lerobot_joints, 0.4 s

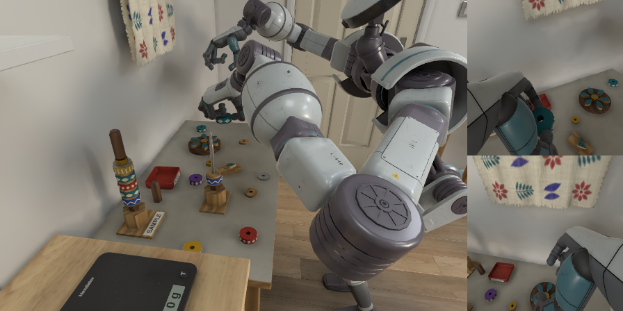R joints 129 74 -71 132 80 -71 84, 622 -204 343, 9 49 -87, 98 -19 -1, 36, tips 23 19 142, 23 97 143, 9 55 92. L joints 111 59 -60 136 72 -75 74, 592 88 256, -6 -37 -93, -99 15 0, 27, tips 24 -26 133, 25 -91 135, 9 -55 78. Torso joints 333. Camera 516 908 605, 5 -86 -50, -100 -5 -2
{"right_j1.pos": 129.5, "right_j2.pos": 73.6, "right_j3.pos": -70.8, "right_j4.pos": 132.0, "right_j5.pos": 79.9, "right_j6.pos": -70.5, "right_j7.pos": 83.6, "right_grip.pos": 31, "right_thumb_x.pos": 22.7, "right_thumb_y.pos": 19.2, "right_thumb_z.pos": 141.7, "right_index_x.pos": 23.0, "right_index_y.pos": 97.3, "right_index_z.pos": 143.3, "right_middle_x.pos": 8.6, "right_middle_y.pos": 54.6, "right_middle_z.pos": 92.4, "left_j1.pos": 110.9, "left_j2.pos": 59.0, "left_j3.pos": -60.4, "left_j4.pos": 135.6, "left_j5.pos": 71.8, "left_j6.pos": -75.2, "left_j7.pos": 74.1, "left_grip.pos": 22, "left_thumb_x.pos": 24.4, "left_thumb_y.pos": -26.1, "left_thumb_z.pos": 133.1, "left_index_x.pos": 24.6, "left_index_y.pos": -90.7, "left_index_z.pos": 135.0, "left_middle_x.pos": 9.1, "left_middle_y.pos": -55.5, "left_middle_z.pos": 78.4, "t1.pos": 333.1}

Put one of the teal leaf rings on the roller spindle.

{"right_j1.pos": 129.4, "right_j2.pos": 73.6, "right_j3.pos": -70.9, "right_j4.pos": 131.9, "right_j5.pos": 79.9, "right_j6.pos": -70.6, "right_j7.pos": 83.6, "right_grip.pos": 31, "right_thumb_x.pos": 22.2, "right_thumb_y.pos": 18.7, "right_thumb_z.pos": 141.7, "right_index_x.pos": 22.6, "right_index_y.pos": 97.3, "right_index_z.pos": 142.6, "right_middle_x.pos": 8.6, "right_middle_y.pos": 54.7, "right_middle_z.pos": 91.9, "left_j1.pos": 110.3, "left_j2.pos": 66.7, "left_j3.pos": -58.0, "left_j4.pos": 132.2, "left_j5.pos": 75.0, "left_j6.pos": -73.8, "left_j7.pos": 70.2, "left_grip.pos": 10, "left_thumb_x.pos": 24.9, "left_thumb_y.pos": -33.6, "left_thumb_z.pos": 130.8, "left_index_x.pos": 25.8, "left_index_y.pos": -82.5, "left_index_z.pos": 132.2, "left_middle_x.pos": 9.1, "left_middle_y.pos": -55.5, "left_middle_z.pos": 78.3, "t1.pos": 333.6}
